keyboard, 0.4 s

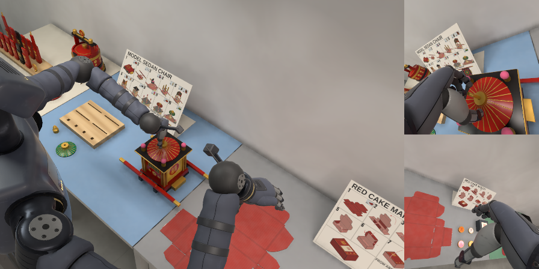R 170 804 510, 0 100 0, 89 0 45, 96, tips 15 -12 123, 21 106 124, 4 106 125, -13 107 122, -28 104 102. L -96 1124 1016, -1 100 1, -18 1 -98, 36, tips 15 -13 124, 15 -82 125, 6 -44 78, -10 -41 64, -21 -39 58. Camera 1353, 4 73 68, 100 -6 0

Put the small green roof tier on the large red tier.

L> a73 r7 w20 q3 middle 1 2 -3 ring 0 0 1 little 0 0 1
